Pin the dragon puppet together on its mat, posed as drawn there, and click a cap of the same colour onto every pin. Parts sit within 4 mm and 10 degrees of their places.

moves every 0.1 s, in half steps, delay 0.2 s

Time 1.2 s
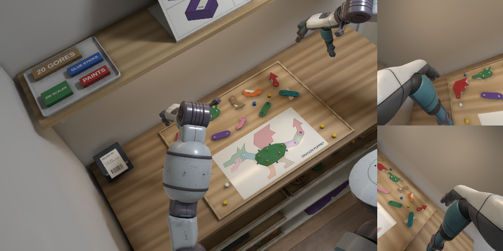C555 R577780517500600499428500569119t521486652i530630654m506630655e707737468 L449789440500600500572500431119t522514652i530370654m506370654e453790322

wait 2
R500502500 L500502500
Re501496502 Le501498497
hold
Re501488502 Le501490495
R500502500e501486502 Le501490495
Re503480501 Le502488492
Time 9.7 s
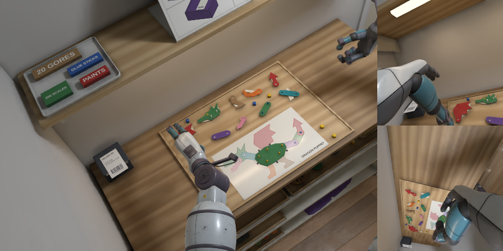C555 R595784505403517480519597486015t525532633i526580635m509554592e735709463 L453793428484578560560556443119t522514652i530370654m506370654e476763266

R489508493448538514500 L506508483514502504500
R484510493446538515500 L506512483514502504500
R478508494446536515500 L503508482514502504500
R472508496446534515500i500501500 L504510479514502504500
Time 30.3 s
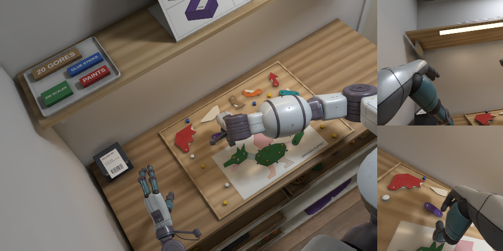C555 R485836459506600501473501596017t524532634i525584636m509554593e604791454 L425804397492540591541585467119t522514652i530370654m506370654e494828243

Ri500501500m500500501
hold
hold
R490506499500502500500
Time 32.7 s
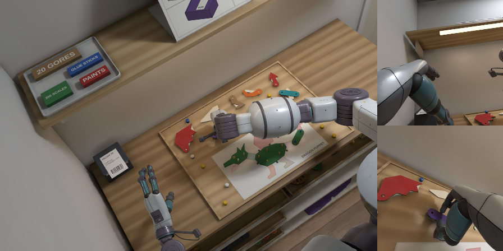C555 R482839464507600502481499598010t524535634i526578635m509554584e598793452 L425804397492540592541585467119t522514652i530370654m506370654e494828243

R600496476499500503500e596500509
R599502474498500501500e598500505
R599500474498500501500e599496502
R599502474498500501500e599492499
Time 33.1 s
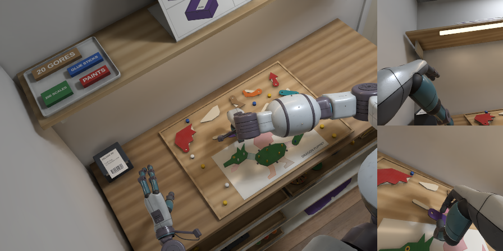C555 R497835460505600502481499598011t524535634i526578635m509555582e616792455 L425804397492540592541585467119t522514652i530370654m506370654e495828243

R601502475498500501500e600488497
R601500475498500501500e602482496
R600502473498500501500e601476494
R597504475498500501500
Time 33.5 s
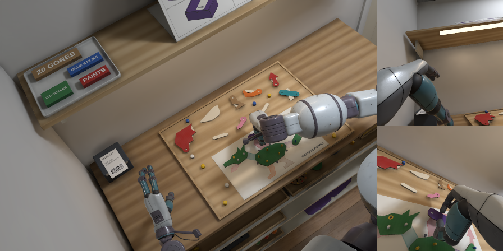C555 R520835454502600502480499598011t524535634i526578635m509555582e636791455 L425804397492540592541585467119t522514652i530370654m506370654e495828243

R589506478498498501500
R577514480
R548522488498500501500
R523526496
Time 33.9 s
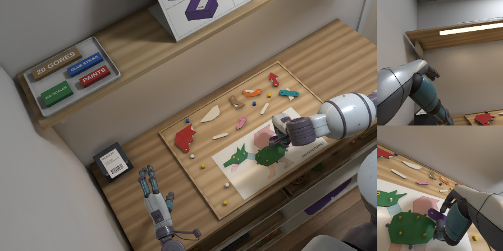C555 R540836449501600501480499598011t524535634i526578635m509555582e657785453 L425804397492540592541585467119t522514652i530370654m506370654e494828243

R506518499
hold
hold
hold
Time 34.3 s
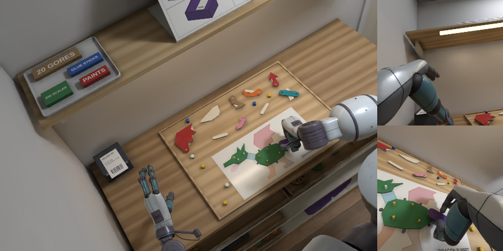C555 R547840448500600501480499598011t524535634i526578635m509555582e665783451 L425804397492540591541585467119t522514652i530370654m506370654e494828243

R503502501
R501504502
R500506500500502500500
R500506500
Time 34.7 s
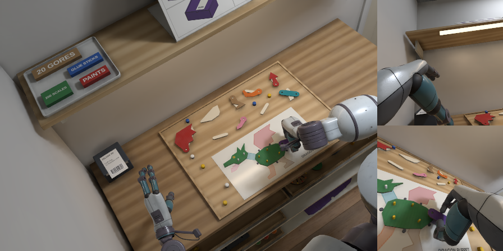C555 R547840448500600500480500598011t524535634i526578635m509555582e665784451 L425804397492540591541585467119t522514652i530370654m506370654e494828243

R500506500
R500506500499500498500
R499508498502500492500
R497508499505500488500
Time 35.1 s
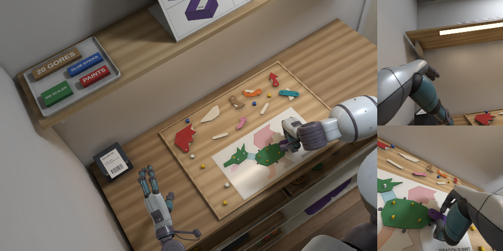C555 R547842448500600500481500598011t524535634i526578635m509555582e665784451 L425804397492540591541585467119t522514652i530370654m506370654e494828243

R497506499504500491500
hold
hold
hold
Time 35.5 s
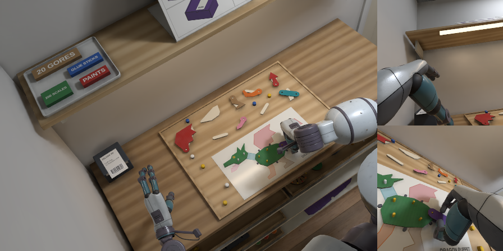C555 R547843448506600502481499598011t524535634i526578635m509555582e661786451 L425805397492540591541585467119t522514652i530370654m506370654e494828243

hold
R498504501
R498508501
R500508500
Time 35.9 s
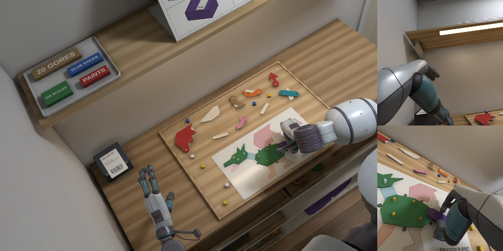C555 R547843448506600502481499598011t524535634i526578635m509555582e661786451 L425804397492540591541585467119t522514652i530370654m506370654e494828243

R500506500i500497499
Rt500501500i500499500
Rt500499500i500501500
Re500492504
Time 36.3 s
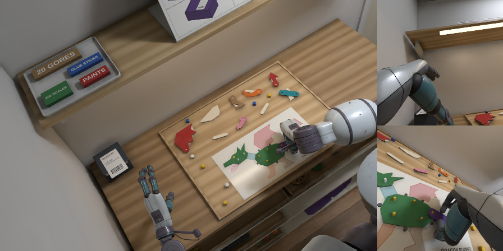C555 R547844448506600503481499598011t524535634i526578635m509555582e661787451 L425804397492540591541585467119t522514652i530370654m506370654e494828243

Rt500498500i500502500
Rt500496500i499505500m500499505
R502500499t500498500m500500507
R500496500m500500508
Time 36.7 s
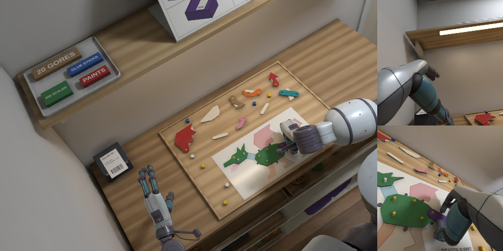C555 R547844448506600503481499598012t524534634i526579636m509555582e661786451 L425804397492540592541585467119t522514652i530370654m506370654e494828243

R500484500m500500506
R500470504
R506460526501506502500
R513460553499512503500
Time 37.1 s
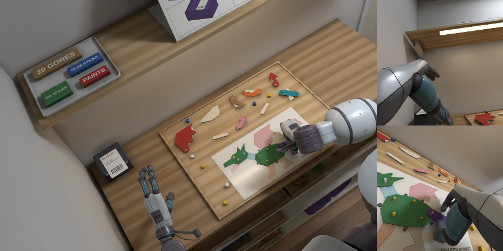C555 R547843448506600502481499598016t524532634i525583636m509554591e661786451 L425804397492540591541585467119t522514652i530370654m506370654e495828243

R516472579499518505500
R521488595499522505500m500500501
R522498601499524505500e522472506
R522498601501524506500e518474508
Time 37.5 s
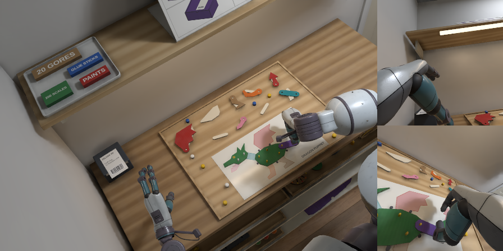C555 R549836457504600502488499599016t524532634i525583636m509554592e664781453 L425804397492540592541585467119t522514652i530370654m506370654e495828243

R523498602501524506500e515478505
R522500601501524506500e511484503
R523496602502524508500
R523500598501524506500
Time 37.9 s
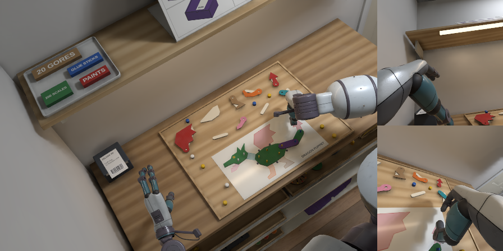C555 R553836478501600500506500600016t524532634i525583636m509554593e668776454 L425805397492540591541585467119t522514652i530370654m506370654e494828242

R522502592501524506500
R517500580501522506500
R513500562501518506500
R508502542502512503500
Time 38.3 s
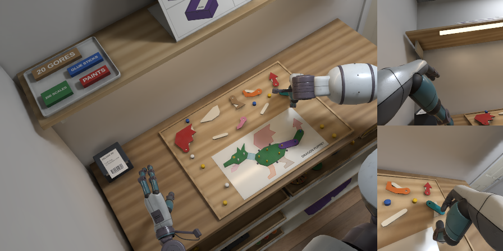C555 R557836499496600501523500597016t524532634i525583636m509554593e668774454 L425804397492540591541585467119t522514652i530370654m506370654e494828243

R505502520
hold
hold
hold
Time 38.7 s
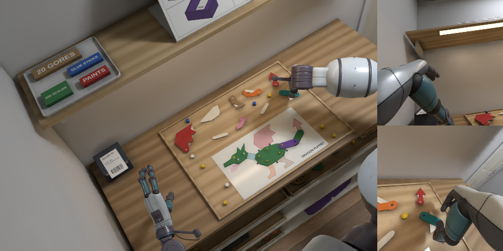C555 R559836509494600501532501595016t524532634i525583636m509554593e667775455 L425804397492540591541585467119t522514652i530370654m506370654e494828243

R489506502
R481514504500502500500
R483532503e480514502
R492542502e490512499
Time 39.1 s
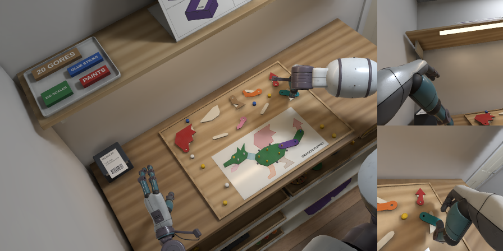C555 R559836509494600502532500595016t524532634i525583636m509554593e666775455 L425804397492540591541585467119t522514652i530370654m506370654e494828243

R498540501
R501528502t500502500i500498500
Rt500505500i501495500
R497504499i501495500
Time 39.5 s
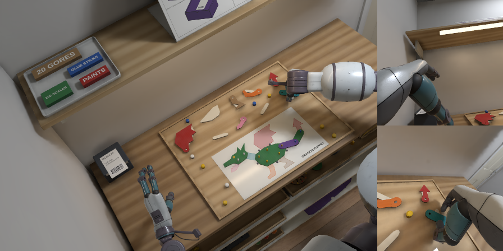C555 R556844510494600502533500594016t524532634i525583636m509554593e663778455 L425805397492540591541585467119t522514652i530370654m506370654e494828243

Ri501495500
Rt500500499i500498500
Rt500499499i500498499m500500499
Rt500501498i500497498m500500496
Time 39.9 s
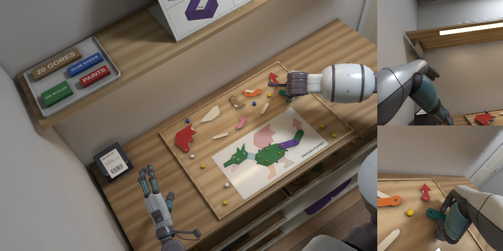C555 R556845510494600502533500594010t524536634i526579636m509554593e663779454 L425804397492540591541585467119t522514652i530370654m506370654e494828243

hold
Rt501504499i501496499m500500496
R500498500m500500496
R500484500t500503499m500500496
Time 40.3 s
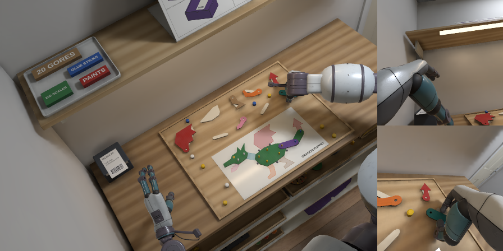C555 R556846510494600502533500594011t524535633i526578635m509554590e663779454 L425804397492540591541585467119t522514652i530370654m506370654e494828243

R497468495m500500496
R482456473
R468458449499500498500m500501497
R450472427e460516507
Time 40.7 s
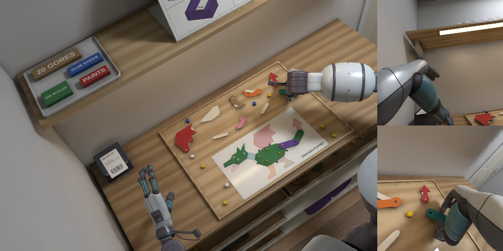C555 R556842509493600502533500594010t524535633i527578636m509554585e663778455 L425804397492540591541585467119t522514652i530370654m506370654e494828243

R441488416498502497500e447526505
R439500408e440536501
R439502408498502497500e436540498
R441504407e432540496
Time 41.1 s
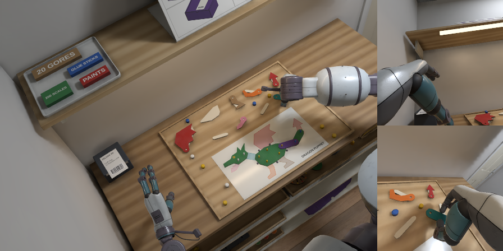C555 R549836498494600502533500594011t524535633i527578636m509555582e657781456 L425804397492540591541585467119t522514652i530370654m506370654e494828243

R441502412e430540495
R447500422498500497500e433534493
R455502431e439526494
R455498436499502498500e441484518
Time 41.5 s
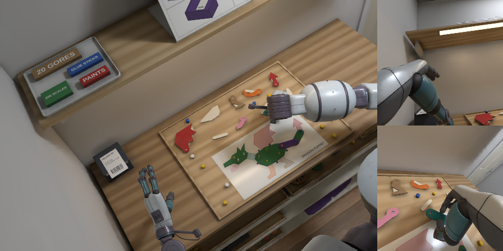C555 R535836477495600501534500594011t524535633i527578636m509555582e643789455 L425804397492540591541585467119t522514652i530370654m506370654e494828243

R455504431e435442543
R453500432499500498500e425420551
R452500426496500498500e412418545
R447500418496502498500e396422536
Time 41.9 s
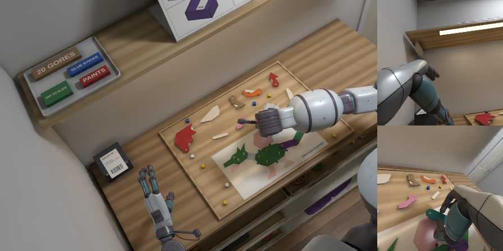C555 R526836462497600502535500594011t524535633i527578636m509555582e630787458 L425804397492540591541585467119t522514652i530370654m506370654e494828243

R445504414496502498500e390436523
R446508420e394454509
R459516438496500498500e417468500
R476522463e444472500
